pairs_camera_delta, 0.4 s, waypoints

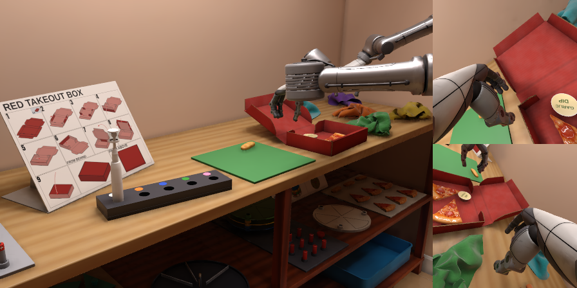R 553 -215 1803, 0 96 30, -100 -1 4, 46, tips 12 8 133, 16 94 135, 7 47 80, -11 43 71. L 264 -105 1570, -1 95 31, 73 21 -65, 53, tips 13 -16 134, 25 -85 136, 7 -86 135, -11 -87 131. Base. Camera 1360, 0 -96 -30

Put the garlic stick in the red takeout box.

R: position x=+0 y=+0 z=+0 grip=-1 thumb thumb_x=+0 thumb_y=+0 thumb_z=+0 middle middle_x=+0 middle_y=+0 middle_z=+0 ring ring_x=+0 ring_y=+0 ring_z=+0 | L: position x=-153 y=+35 z=-41 rotation rx=-0.1 ry=-10.8 rz=-3.0 grip=-1 thumb thumb_x=+0 thumb_y=+1 thumb_z=+0 index index_x=+0 index_y=-1 index_z=+0 middle middle_x=+0 middle_y=-1 middle_z=+0 ring ring_x=+0 ring_y=+0 ring_z=+0 | base forward=+0 left=+0 turn_left=+0.0
